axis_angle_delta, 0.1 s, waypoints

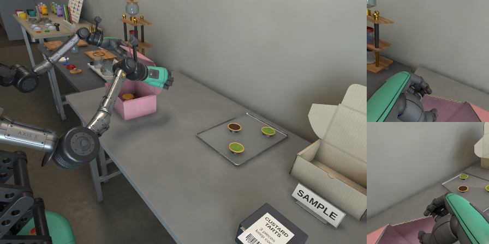R 700 35 194, 46 68 -57, 83 -56 -1, 32, tips 15 23 125, 21 71 126, 4 70 125, -12 71 122, -28 73 109. L 690 363 196, 48 -66 -58, -81 -59 -1, 32, tips 15 -23 124, 21 -70 126, 4 -70 126, -13 -71 121, -27 -73 109. Base. Camera 241 -810 594, 48 69 -54, 84 -54 5

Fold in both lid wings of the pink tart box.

right position: 0.0 0.0 0.0; rotation: -0.92 -0.33 -0.23 0.3; gripper: 2.0; thumb: 0.0 0.6 0.0; index: 0.0 -0.8 0.0; middle: 0.0 -0.6 0.0; ring: 0.0 -0.5 0.0; little: 0.0 -0.5 0.0
left position: 0.0 0.0 0.0; rotation: 0.37 -0.43 -0.82 0.5; gripper: 2.1; thumb: 0.0 -0.5 0.0; index: 0.0 0.6 0.0; middle: 0.0 0.6 0.0; ring: 0.0 0.4 0.0; little: 0.0 0.5 0.0
base: 0.0 0.0 0.0
